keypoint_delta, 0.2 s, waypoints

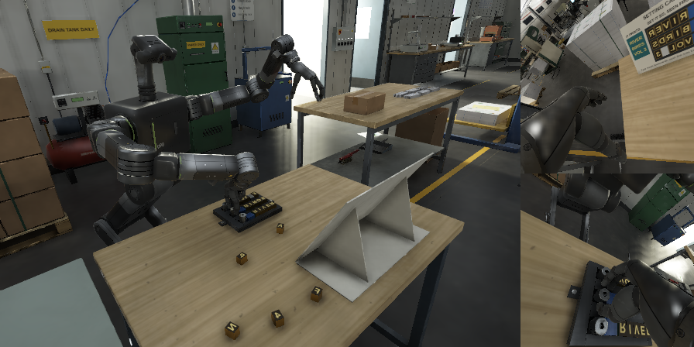R -113 568 932, 0 100 0, -41 0 91, 31, tips 15 24 124, 24 70 125, 6 70 125, -10 40 66, -21 39 59. L 172 255 1258, 0 100 0, -88 0 48, 96, tips 15 12 123, 21 -106 124, 4 -106 125, -13 -107 122, -28 -104 102. Base. Camera 612, -2 42 91, 100 4 0

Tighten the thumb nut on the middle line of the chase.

R499501501517500517485500481t500500500i501500500m500500500r500500500l500500500 L500500500498500499500501501 B500500500
